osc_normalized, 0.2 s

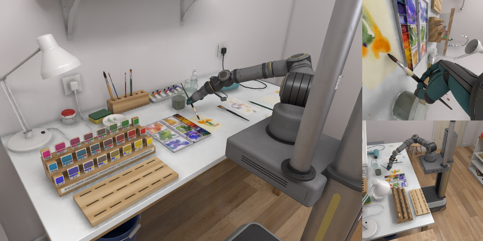R 585 -27 72, 71 0 -71, 0 100 0, 0, tips 15 29 91, 16 46 92, 5 37 54. Base. Camera -274 776 634, 66 -57 -49, -65 -76 2

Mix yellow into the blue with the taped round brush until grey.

[-0.209, -0.007, 0.011, 0.000, 0.000, 0.000, 1.00, 0.000, 0.000, 0.000, 0.000, 0.000, 0.000, 0.000, 0.000, 0.000, 0.000, 0.000, 0.000]
